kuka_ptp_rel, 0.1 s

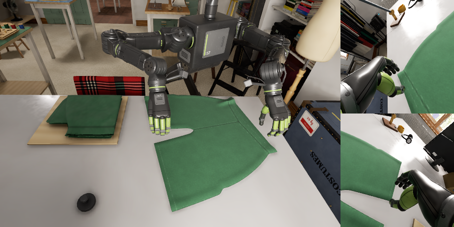R joints 56 100 -55 114 -108 61 -136, 404 -498 104, 0 1 -100, 93 -36 0, 46, tips 15 16 124, 21 77 125, 4 77 125, -12 77 122, -28 79 109. L joints 91 -7 -88 56 60 -67 52, 601 -139 91, 1 1 -100, -96 29 -1, 45, tips 15 -16 125, 21 -77 125, 4 -77 125, -13 -77 121, -28 -80 109. Torso joints 262. Base. Camera 852 -755 618, -64 40 -66, 51 86 3

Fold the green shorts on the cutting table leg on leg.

R: PTP_REL {A1 0.09, A2 -3.70, A3 1.13, A4 -4.12, A5 -0.94, A6 1.30, A7 -1.96}
L: PTP_REL {A1 -0.12, A2 0.05, A3 -0.03, A4 -0.01, A5 -0.09, A6 0.11, A7 -0.01}
L: GRIP(45.2)
